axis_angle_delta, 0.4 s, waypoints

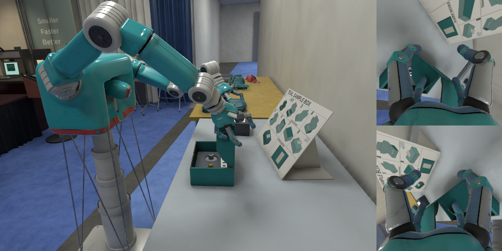R 631 -245 1023, 51 39 -77, -86 21 -47, 89, tips 0 -52 123, 51 0 123, 0 51 123, -52 0 123. L 626 12 1022, 50 -37 -78, 87 23 44, 88, tips 0 52 123, 51 0 124, 0 -50 123, -51 0 123. Base. Camera 583 -1006 1319, -15 93 -34, 99 14 -5

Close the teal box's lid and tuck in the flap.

right position: -1.6 0.5 -3.6; rotation: 0.50 -0.54 0.67 5.0; gripper: 9.2; thumb: 0.0 0.0 0.0; index: -0.1 0.0 0.1; middle: 0.0 0.3 0.1; ring: 0.0 0.0 0.0
left position: -2.1 0.2 -3.5; rotation: -0.64 -0.77 -0.06 3.4; gripper: 9.3; thumb: 0.0 0.0 0.0; index: 0.0 0.0 0.0; middle: 0.0 -0.5 0.0; ring: 0.0 0.0 0.0
base: 0.0 0.0 0.0
